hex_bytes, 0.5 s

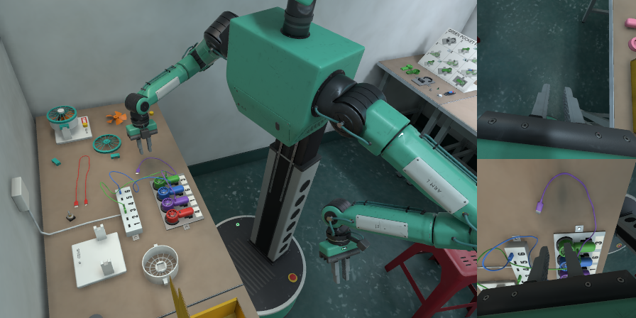R -293 977 1041, 8 98 -15, 85 1 53, 25. L 399 933 494, 20 84 -51, -93 1 -36, 22. Base. Camera 1126, 7 69 72, 100 -9 0

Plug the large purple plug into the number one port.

A0673A92C8ED54BB52C60800800800800800800CCE800800800
